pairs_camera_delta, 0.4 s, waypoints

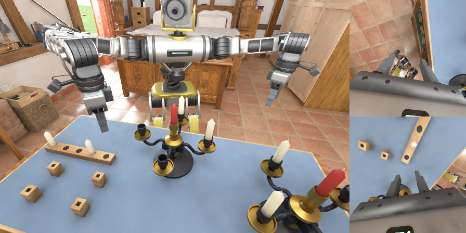R -219 21 500, -2 81 59, -43 -53 73, 38. L 391 -69 653, -1 81 59, -67 43 -61, 67. Base. Camera 488, 1 -81 -59

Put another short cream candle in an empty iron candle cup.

R: position x=-75 y=+39 z=+32 rotation rx=-0.1 ry=+0.0 rz=+0.2 | L: position x=+0 y=+0 z=+0 | base forward=+0 left=+0 turn_left=+0.0
